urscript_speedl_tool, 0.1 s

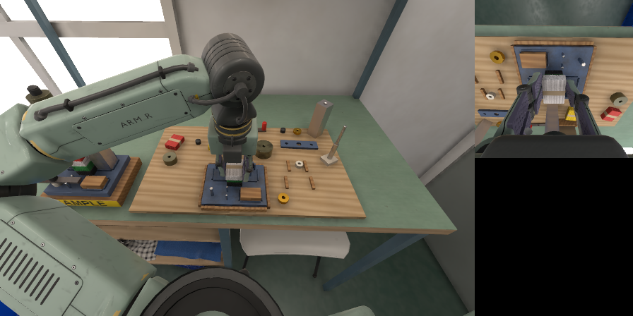R -7 351 293, 0 99 16, -100 0 2, 39. Base. Head -17 47. Camera 455, 0 73 68, 100 0 0

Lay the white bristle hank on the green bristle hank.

speedl(in_tool([-0.056, -0.003, 0.029, 0.01, 0.00, 0.05]), a=5)
rq_move(178)
set_base([0.000, 0.000, 0.00])
set_head([0.00, 0.00])
